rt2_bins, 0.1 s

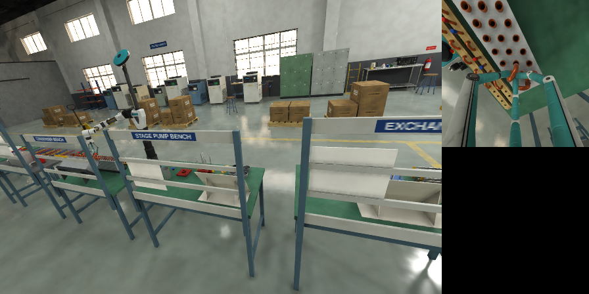R 581 -362 206, 0 0 -100, 49 -87 0, 9, tips 0 -19 199, 6 4 199, -6 4 199. Base. Camera 2020 2133 1079, -83 -37 -41, -35 93 -13

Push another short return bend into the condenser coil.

0 128 129 126 128 128 128 255 128 128 128 128 128 128 128 128 128 128 128 128
